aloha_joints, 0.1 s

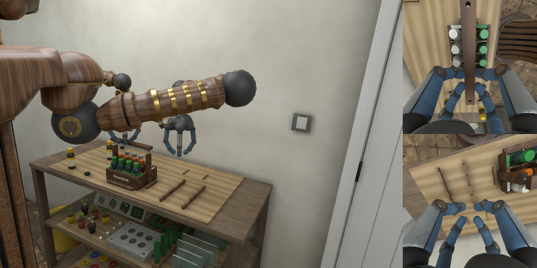R joints 56 103 -94 118 99 -80 30, 599 -247 1048, 0 0 -100, 86 51 0, 33, tips 0 -26 179, 26 1 179, 0 26 179, -26 0 179. L joints 33 101 -92 119 -81 83 -51, 554 41 1057, -1 -1 -100, -72 -70 1, 33, tips 0 27 177, 25 -3 176, 3 -25 176, -27 1 177. Torso joints 325. Base. Camera -371 -839 1497, 85 42 -30, 46 -89 5
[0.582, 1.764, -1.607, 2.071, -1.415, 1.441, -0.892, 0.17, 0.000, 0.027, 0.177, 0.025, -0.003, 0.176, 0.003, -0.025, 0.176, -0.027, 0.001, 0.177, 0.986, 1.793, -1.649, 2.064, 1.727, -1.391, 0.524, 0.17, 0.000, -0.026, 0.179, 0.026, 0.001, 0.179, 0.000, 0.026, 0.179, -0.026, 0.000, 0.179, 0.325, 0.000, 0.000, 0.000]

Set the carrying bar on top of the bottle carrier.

[0.582, 1.758, -1.615, 2.072, -1.423, 1.436, -0.891, 0.09, 0.001, 0.017, 0.171, 0.016, 0.010, 0.171, -0.009, -0.016, 0.172, -0.014, -0.010, 0.170, 0.986, 1.793, -1.648, 2.065, 1.727, -1.391, 0.524, 0.17, 0.000, -0.026, 0.179, 0.026, 0.001, 0.179, 0.000, 0.026, 0.179, -0.026, 0.000, 0.179, 0.325, 0.000, 0.000, 0.000]
